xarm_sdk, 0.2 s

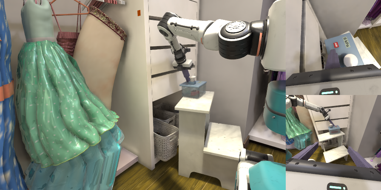R 409 -62 733, 23 89 -39, 92 -34 -22, 128. L 584 539 604, 53 -13 -84, -25 -97 0, 0. Camera -553 204 844, 81 52 -28, 52 -85 -5
right.set_servo_cartesian([409.5, -61.9, 733.2, -150.6, -63.4, 43.1])
right.set_gripper_position(850)
left.set_servo_cartesian([583.8, 539.1, 603.5, -179.8, -32.8, -14.5])
left.set_gripper_position(0)

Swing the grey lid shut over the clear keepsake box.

right.set_servo_cartesian([410.6, -61.2, 732.1, -150.5, -63.3, 43.0])
left.set_servo_cartesian([582.6, 538.3, 578.6, -179.8, -32.0, -14.4])
left.set_gripper_position(1)
